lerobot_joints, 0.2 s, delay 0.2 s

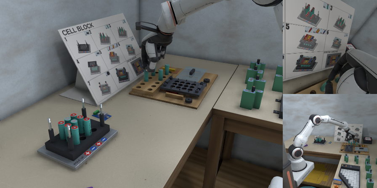R joints 31 35 77 -11 34 6, 738 -374 71, 8 9 -99, 75 -66 0, 1, tips 25 50 155, 26 82 157, 10 62 92, -14 58 82, -30 58 74. Torso joints 395. Base. Camera 173 497 469, 51 -74 -44, -83 -56 0
{"j1.pos": 30.8, "j2.pos": 35.4, "j3.pos": 77.3, "j4.pos": -10.8, "j5.pos": 34.3, "j6.pos": 5.8, "grip.pos": 1, "thumb_x.pos": 24.6, "thumb_y.pos": 49.6, "thumb_z.pos": 154.7, "index_x.pos": 25.5, "index_y.pos": 81.9, "index_z.pos": 157.0, "middle_x.pos": 9.5, "middle_y.pos": 61.8, "middle_z.pos": 92.0, "ring_x.pos": -13.6, "ring_y.pos": 58.2, "ring_z.pos": 81.9, "little_x.pos": -30.4, "little_y.pos": 57.9, "little_z.pos": 74.2, "t1.pos": 395.4, "forward.pos": 0.0, "left.pos": 0.0, "turn_left.pos": 0.0}

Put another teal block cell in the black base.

{"j1.pos": 28.6, "j2.pos": 30.1, "j3.pos": 80.3, "j4.pos": -14.0, "j5.pos": 37.1, "j6.pos": 8.8, "grip.pos": 0, "thumb_x.pos": 25.4, "thumb_y.pos": 57.1, "thumb_z.pos": 151.5, "index_x.pos": 26.6, "index_y.pos": 74.6, "index_z.pos": 153.4, "middle_x.pos": 9.5, "middle_y.pos": 63.4, "middle_z.pos": 89.6, "ring_x.pos": -14.6, "ring_y.pos": 60.3, "ring_z.pos": 79.5, "little_x.pos": -30.4, "little_y.pos": 58.8, "little_z.pos": 72.2, "t1.pos": 395.5, "forward.pos": 0.0, "left.pos": 0.0, "turn_left.pos": 0.0}
